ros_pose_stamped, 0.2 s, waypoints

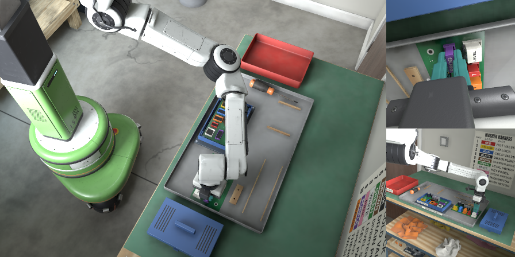R 713 -330 31, 0 0 -100, -98 22 0, 12. Base. Camera 770 -750 1187, -13 49 -86, 97 24 -1
pose: {position: {x: 0.7130, y: -0.3295, z: 0.0309}, orientation: {x: -0.626, y: 0.780, z: 0.002, w: 0.002}}
gripper: {position: 0.0122}
base: {forward: 0.0000, left: 0.0000, turn_left: 0.000}

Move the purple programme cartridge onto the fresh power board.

pose: {position: {x: 0.7132, y: -0.3293, z: 0.0303}, orientation: {x: -0.626, y: 0.780, z: 0.002, w: 0.003}}
gripper: {position: 0.0260}
base: {forward: 0.0002, left: -0.0002, turn_left: 0.000}
